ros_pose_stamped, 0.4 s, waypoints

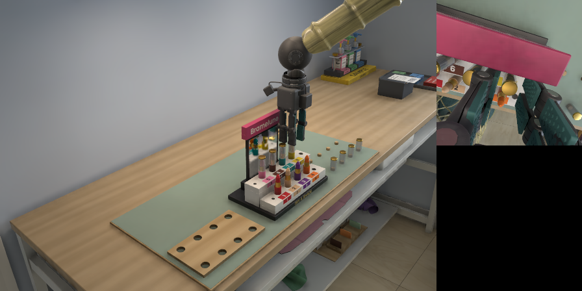R 685 -223 1013, 0 0 -100, 0 -100 0, 29. Base. Camera 82 685 1519, 63 -64 -44, -73 -68 -5
pose: {position: {x: 0.6847, y: -0.2228, z: 1.0126}, orientation: {x: -1.000, y: 0.001, z: -0.002, w: 0.001}}
gripper: {position: 0.0294}
base: {forward: 0.0000, left: 0.0000, turn_left: 0.000}

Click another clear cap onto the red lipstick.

pose: {position: {x: 0.6710, y: -0.2480, z: 1.0382}, orientation: {x: -1.000, y: 0.002, z: 0.001, w: 0.001}}
gripper: {position: 0.0287}
